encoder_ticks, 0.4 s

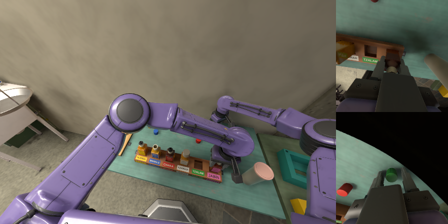R joints 103 36 54 75 -49 -78 21, 594 -258 763, 0 0 -100, 55 -83 0, 50. L joints 112 -21 71 80 -40 -81 107, 331 -198 829, 0 0 -100, -15 -99 0, 38. Torso joints 644. Base. Head 5 46. Camera 131 7 1360, 69 6 -72, 9 -100 0
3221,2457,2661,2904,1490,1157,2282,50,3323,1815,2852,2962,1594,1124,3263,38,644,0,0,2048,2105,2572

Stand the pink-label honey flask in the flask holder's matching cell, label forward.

3221,2457,2661,2903,1490,1157,2282,50,3323,1815,2850,2963,1593,1128,3264,30,644,0,0,2048,2106,2572
